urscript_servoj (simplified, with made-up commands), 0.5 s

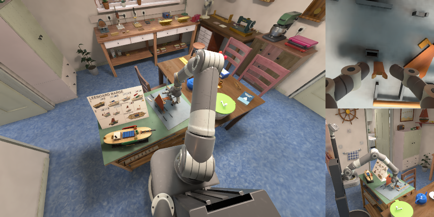R joints 22 51 15 92 -21 45 -43, 647 -91 51, 1 10 -100, 90 43 6, 32, tips 0 -29 176, 30 125 157, 0 26 178, -30 125 157. Torso joints 831. Camera 12 142 869, 56 -12 -82, -20 -98 0
servoj([0.3890, 0.8975, 0.2611, 1.6053, -0.3713, 0.7782, -0.7442])
rq_move(202)
set_thumb([0.000, -0.029, 0.176])
set_index([0.030, 0.125, 0.157])
set_middle([0.000, 0.026, 0.178])
set_ring([-0.030, 0.125, 0.157])
set_torso([0.831])

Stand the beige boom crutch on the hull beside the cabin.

servoj([0.3890, 0.8961, 0.2612, 1.6084, -0.3706, 0.7749, -0.7427])
rq_move(222)
set_thumb([0.000, -0.023, 0.176])
set_middle([0.000, 0.018, 0.178])
set_ring([-0.030, 0.124, 0.157])
